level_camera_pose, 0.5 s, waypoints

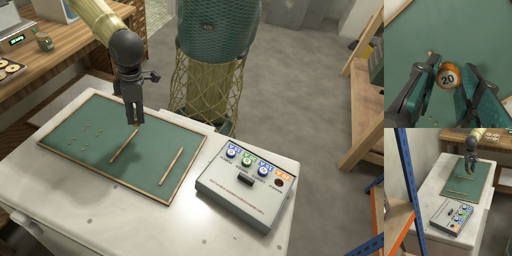R -141 565 568, 0 100 0, 19 0 -98, 29. Base. Camera 694, 5 73 68, 100 -7 0
R465641392500600500519500402029 B500500500

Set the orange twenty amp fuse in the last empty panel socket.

R500641378501600500573500432012
